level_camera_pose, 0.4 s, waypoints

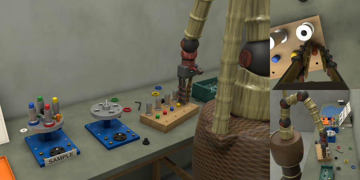R 258 551 1265, 0 100 0, 81 0 59, 24. Base. Camera 618, 0 37 93, 100 -1 0
R564638566500600500581500559024 B500500500

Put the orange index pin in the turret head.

R564638566499600500581500559000
